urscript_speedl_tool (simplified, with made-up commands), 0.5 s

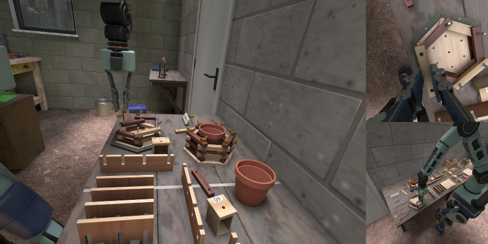R -199 206 602, 0 100 1, 99 0 14, 16. Base. Camera 334, 3 38 92, 100 -8 0

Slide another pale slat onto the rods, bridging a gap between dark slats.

speedl(in_tool([0.001, 0.000, 0.022, 0.00, 0.00, 0.00]), a=5)
rq_move(239)
set_base([0.000, 0.000, 0.000])
